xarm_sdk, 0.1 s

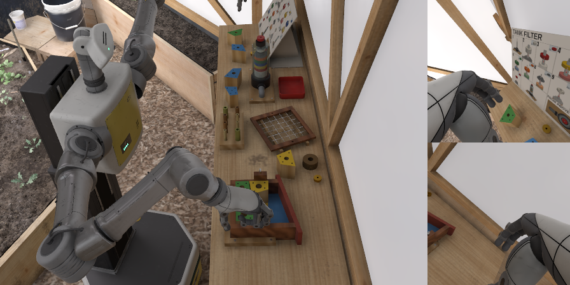R 612 -382 343, 0 0 -100, 94 34 0, 66, tips 12 10 134, 25 92 135, 7 92 135, -11 43 71. L 348 825 293, 1 -1 -100, 8 -100 1, 71, tips 12 -8 134, 26 -94 136, 7 -95 135, -11 -43 71. Base. Camera 779 -1052 1268, -23 69 -69, 97 25 -7
right.set_servo_cartesian([612.3, -382.2, 342.7, -180.0, -0.2, 110.2])
right.set_gripper_position(537)
right.move_thumb(12.0, 10.1, 133.8)
right.move_index(25.2, 91.8, 135.4)
right.move_middle(6.7, 91.8, 135.0)
right.move_ring(-10.9, 43.5, 71.1)
left.set_servo_cartesian([347.6, 824.7, 292.8, 179.4, -0.4, 4.5])
left.set_gripper_position(578)
left.move_thumb(11.6, -7.7, 134.0)
left.move_index(25.7, -94.3, 135.5)
left.move_middle(7.0, -94.6, 135.4)
left.move_ring(-10.6, -43.3, 71.3)
base.move(0.0, 0.0, 0.0)

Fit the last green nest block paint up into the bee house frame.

right.set_servo_cartesian([612.2, -382.1, 342.8, -179.9, -0.2, 110.2])
right.set_gripper_position(539)
right.move_thumb(11.5, 9.8, 133.8)
right.move_middle(6.7, 92.0, 135.0)
right.move_ring(-10.9, 43.6, 70.8)
left.set_servo_cartesian([317.0, 883.5, 291.2, 179.9, 0.0, 15.9])
left.set_gripper_position(577)
left.move_thumb(11.5, -7.4, 134.0)
left.move_index(25.7, -94.4, 135.6)
left.move_middle(7.0, -94.7, 135.5)
left.move_ring(-10.6, -43.6, 71.3)
base.move(-0.1, 0.1, 0.0)
